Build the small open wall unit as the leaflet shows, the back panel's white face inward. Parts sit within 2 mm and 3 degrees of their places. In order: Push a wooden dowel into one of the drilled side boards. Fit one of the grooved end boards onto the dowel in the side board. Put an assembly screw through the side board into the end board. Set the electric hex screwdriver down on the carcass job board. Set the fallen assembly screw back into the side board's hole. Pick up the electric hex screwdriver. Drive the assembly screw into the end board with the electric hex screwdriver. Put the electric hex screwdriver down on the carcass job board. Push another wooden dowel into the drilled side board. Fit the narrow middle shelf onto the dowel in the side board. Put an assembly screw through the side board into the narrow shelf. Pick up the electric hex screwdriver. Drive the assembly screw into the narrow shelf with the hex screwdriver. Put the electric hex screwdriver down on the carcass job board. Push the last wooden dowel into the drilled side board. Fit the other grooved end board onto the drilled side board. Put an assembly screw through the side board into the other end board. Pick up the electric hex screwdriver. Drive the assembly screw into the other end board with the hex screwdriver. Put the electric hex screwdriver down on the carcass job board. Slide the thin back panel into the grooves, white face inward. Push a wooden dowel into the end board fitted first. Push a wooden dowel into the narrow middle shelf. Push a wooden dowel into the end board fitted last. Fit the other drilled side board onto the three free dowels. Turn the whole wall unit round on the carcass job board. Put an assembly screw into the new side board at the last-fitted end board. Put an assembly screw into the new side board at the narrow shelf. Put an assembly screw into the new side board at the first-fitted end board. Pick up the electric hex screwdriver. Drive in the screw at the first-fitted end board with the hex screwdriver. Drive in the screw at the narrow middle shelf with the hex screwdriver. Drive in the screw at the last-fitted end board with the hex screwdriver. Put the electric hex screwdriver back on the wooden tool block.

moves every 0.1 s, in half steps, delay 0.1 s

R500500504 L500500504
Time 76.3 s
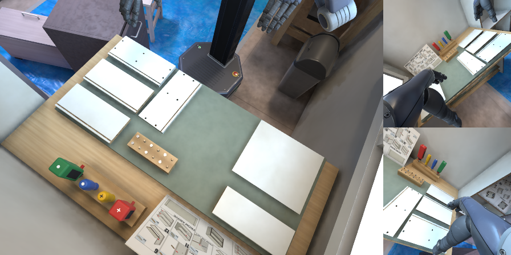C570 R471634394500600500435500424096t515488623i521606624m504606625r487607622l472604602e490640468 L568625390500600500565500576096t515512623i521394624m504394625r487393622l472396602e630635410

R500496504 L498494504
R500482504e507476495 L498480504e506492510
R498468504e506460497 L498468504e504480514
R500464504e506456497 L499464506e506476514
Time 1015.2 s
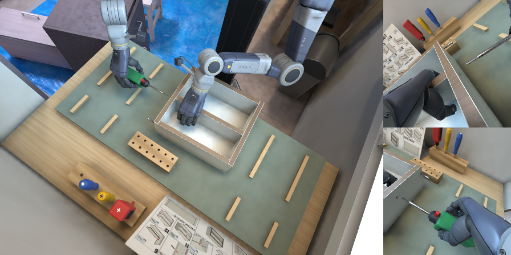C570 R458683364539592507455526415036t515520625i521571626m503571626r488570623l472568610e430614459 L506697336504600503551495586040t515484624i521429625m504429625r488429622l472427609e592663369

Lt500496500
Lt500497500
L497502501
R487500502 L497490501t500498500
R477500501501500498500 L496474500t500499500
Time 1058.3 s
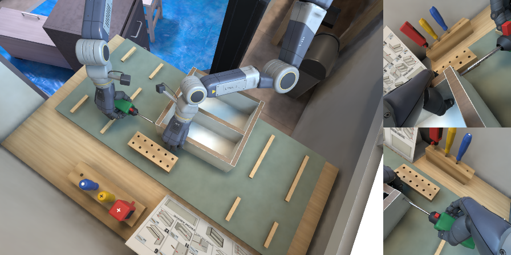C570 R450683334536590524459538417036t515519625i521570625m503570625r487569622l473566609e435611422 L493697310503600503549496587010t515470624i525445625m504445625r487445621l472446610e578651353

Lt508469488i495518492l503504499
hold
hold
hold
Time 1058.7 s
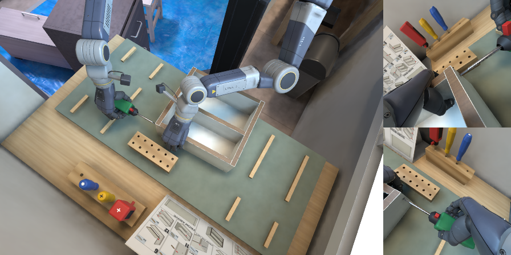C570 R450683334536590524459538417036t515519625i521570625m503570625r487569622l473566609e435611422 L493697310504600503549496587010t516471624i526446625m504445625r487445621l473447610e578651353

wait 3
Lt508469487i493518491
hold
hold
Li494519490
hold
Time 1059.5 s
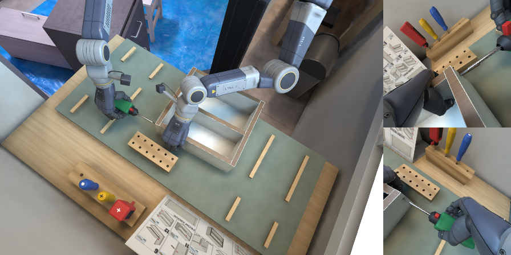C570 R450683334536590523459538417037t515519625i521570625m503570625r487569622l473566609e435611422 L493697310503600503549496587010t516471624i524446625m504445625r487445621l473447610e578651353

hold
Li497521489r501502500
hold
hold
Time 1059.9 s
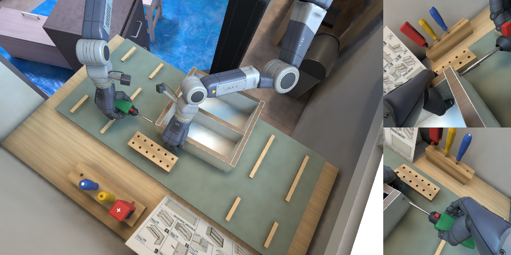C570 R450683334536590523459538417037t515519625i521570625m503570625r487569622l473566609e435611422 L493697310503600503549496587010t515470624i520445625m504445625r487445621l472447610e578651353

hold
hold
R509500500503500495500
R506500501498500499500 L494508508503498499500
R504500502495500502500 L495508504
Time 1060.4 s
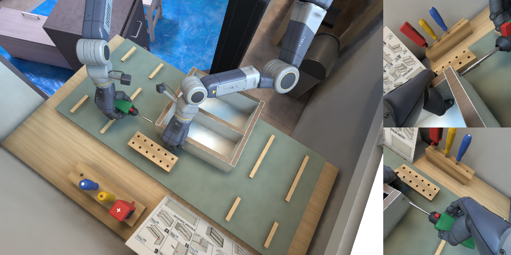C570 R450683334535591521458536416036t515519625i521570625m503570625r487569622l473566609e435611423 L493697310503600503550496587010t514470624i519446625m504445625r487445621l472447610e578651353

R501500503492500503500 L496506503501498498500
R497502501494500503500 L497506501
R495502502494502503500e498492499 L498506499
R495502502
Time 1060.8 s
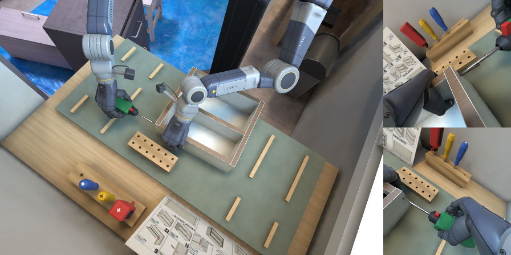C570 R450683334531594514457527414036t516520625i522570626m503570626r488570622l473567609e433611427 L493696310503600503550496587010t515471624i519446625m504445625r487445621l472447610e578651353

R492502503
R484502505t506552474i498474492m501485495r500492498l499496499
R477502508
R470500514 Lr500503499l501503498
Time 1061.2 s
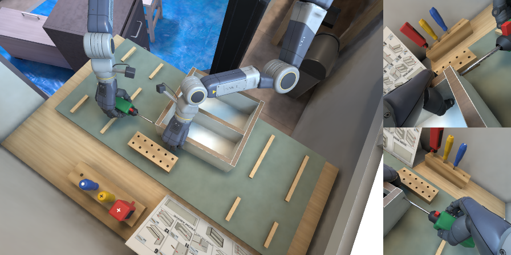C570 R448683335531594513457526414035t519521625i520572626m504571626r487569622l473567609e433611429 L493696309503600503550496587010t515471624i519446625m504445625r487445621l472447610e578651353

R474500516t503550474i500470489m501484494l500497500
R481502510
Rt500549475i501468489r501493498e500488491
hold
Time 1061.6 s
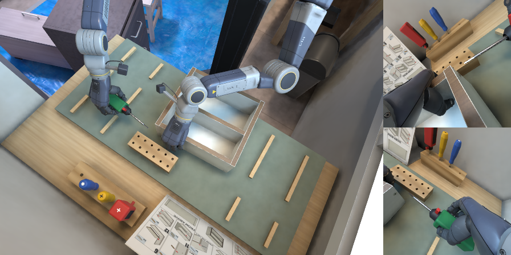C570 R444683337531594513456527414034t522523624i518573626m503571626r487568622l472564609e432611431 L493697309503600503550496587010t515471624i519446625m504445625r487445621l472447609e578651353

hold
Rt497546477i502472491l501499500
R497500501t495542482i502474493m501486495
Rt494539484i501476494m501487495r501494498l502499500
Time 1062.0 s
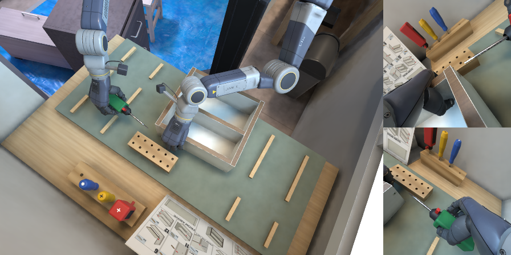C570 R444683337531594513456527414035t521523624i519573626m503571626r487568622l472565609e432611431 L493697309503600503550496587010t515471624i519446625m504445625r487446621l472447609e578651353

Rt494537486i500477494
Rt494536487m501488496r500494498
Rt494535487i500480495m501489496r500495498
Rt495534487i499482495l501498499 Lt506476492i500516493m500506497r500502499l501502500
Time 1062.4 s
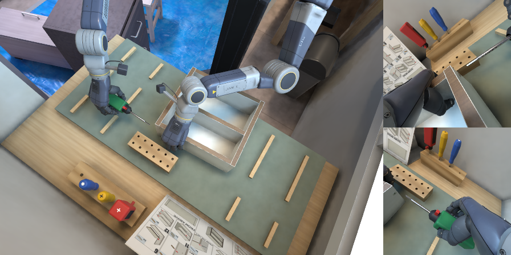C570 R444683337531594513456527414036t517520625i521572626m504571626r487569622l473567610e432611431 L493697309503600503550496587010t515471624i519446625m504445625r487446621l472447609e578651353

Rt495534488 Lt502492498i500506498m500502499r500501500l500501500
Ri500483496m501490497r501495499l501498499 Lt500501500i501499500m500499500r500499500l500499500
Rt497534489i500485497 Lt500502500i501498500m500498500r500498500l500497500
Rl501498500 Lt501502500i500497500m500497500r500496500
